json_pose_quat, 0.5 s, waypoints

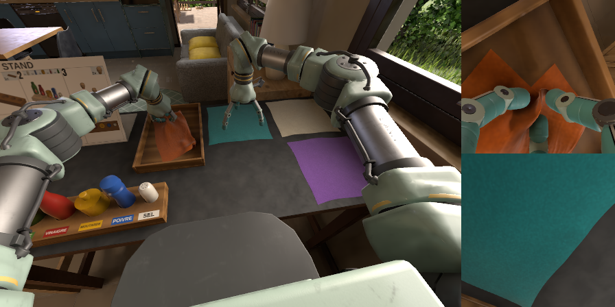R 633 -149 70, 0 0 -100, -100 1 0, 142, tips 0 -82 147, 71 41 146, -71 41 146. L 752 155 27, 47 -1 -88, 88 -1 47, 18, tips 0 16 147, 15 -8 147, -15 -8 147. Base. Head -10 48. Camera 105 -14 472, 65 -12 -75, -17 -98 0
{"right": {"position": [0.633, -0.149, 0.070], "rotation": [0.000, -0.704, 0.710, 0.001], "gripper": 0.142, "thumb": [0.000, -0.082, 0.147], "index": [0.071, 0.041, 0.146], "middle": [-0.071, 0.041, 0.146]}, "left": {"position": [0.752, 0.155, 0.027], "rotation": [0.172, 0.690, 0.683, 0.168], "gripper": 0.018, "thumb": [0.000, 0.016, 0.147], "index": [0.015, -0.008, 0.147], "middle": [-0.015, -0.008, 0.147]}, "base": [0.000, 0.000, 0.000], "head": [-0.175, 0.839]}

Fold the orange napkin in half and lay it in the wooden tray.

{"right": {"position": [0.634, -0.149, 0.069], "thumb": [0.000, -0.082, 0.146]}, "left": {"position": [0.750, 0.156, 0.025], "gripper": 0.006, "thumb": [0.000, 0.010, 0.144], "index": [0.007, -0.004, 0.143], "middle": [-0.007, -0.004, 0.143]}, "head": [-0.176, 0.839]}
